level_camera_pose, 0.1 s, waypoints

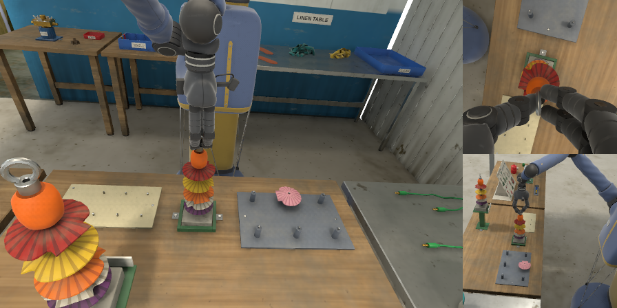R -47 359 530, 1 100 0, 21 0 -98, 0, tips 0 -11 176, 15 10 177, -15 12 178. Base. Camera 655, 5 60 80, 100 -9 0
R488590383501600500521500402000t500500500i500500500m500500500 B500500500

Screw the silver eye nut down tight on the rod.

R488590383501600500527500404000t500498500i500501500m500502500
